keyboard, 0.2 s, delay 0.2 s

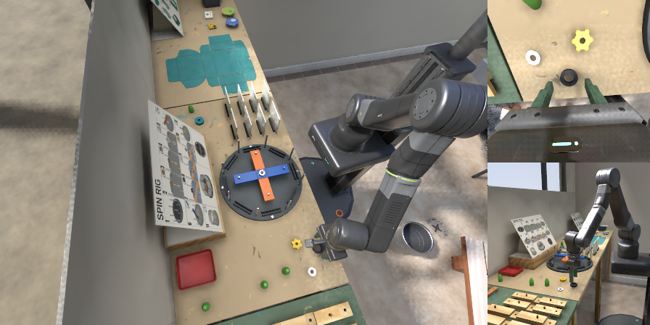R 297 867 130, 0 100 1, -24 -1 97, 62. Base. Camera 917, 2 88 47, 100 -2 0

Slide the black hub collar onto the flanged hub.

-
